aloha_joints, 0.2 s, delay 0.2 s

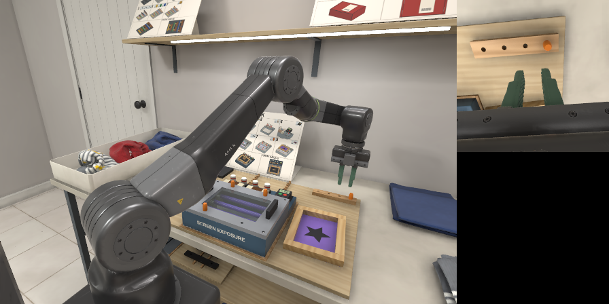R joints 20 66 37 0 78 -20, 704 -308 899, -1 0 -100, -1 -100 0, 23. Torso joints 449. Base. Camera -158 -326 1286, 82 46 -34, 49 -87 0
[0.355, 1.146, 0.648, 0.001, 1.355, -0.350, 0.21, 0.449, 0.000, 0.000, 0.000]

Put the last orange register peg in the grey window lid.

[0.374, 1.275, 0.458, 0.000, 1.409, -0.368, 0.21, 0.449, 0.000, 0.000, 0.000]
